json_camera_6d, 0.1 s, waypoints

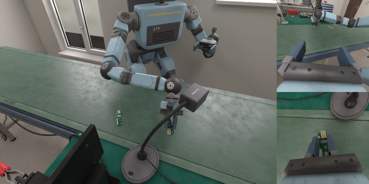R 140 148 639, -8 100 -2, -99 -8 9, 26. L 417 -277 938, -65 56 -51, -75 -36 55, 94. Camera 594, -1 -76 -65
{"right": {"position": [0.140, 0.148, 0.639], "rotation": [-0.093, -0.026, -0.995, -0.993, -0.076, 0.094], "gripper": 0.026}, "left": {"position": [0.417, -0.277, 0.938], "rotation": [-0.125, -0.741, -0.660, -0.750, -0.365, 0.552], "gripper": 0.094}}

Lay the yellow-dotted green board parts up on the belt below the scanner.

{"right": {"position": [0.188, 0.175, 0.637], "rotation": [-0.094, -0.026, -0.995, -0.993, -0.072, 0.096], "gripper": 0.018}, "left": {"position": [0.417, -0.277, 0.938], "rotation": [-0.125, -0.741, -0.660, -0.750, -0.365, 0.552], "gripper": 0.094}}
